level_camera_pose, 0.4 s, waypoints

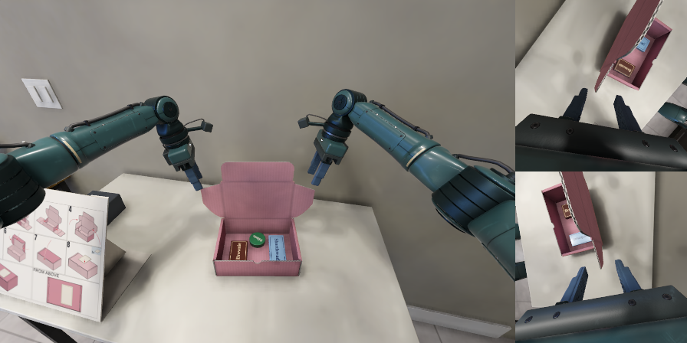R 163 337 497, -27 96 -3, 4 5 100, 50. L -172 347 487, 26 97 1, 24 -6 -97, 49. Base. Camera 1360, 0 55 84, 100 0 0
R541584374473596497504505600050 L457587372526597501524494403049 B500500500

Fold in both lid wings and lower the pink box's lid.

R541584374474596497503504600050 L460584376526596495499495400049
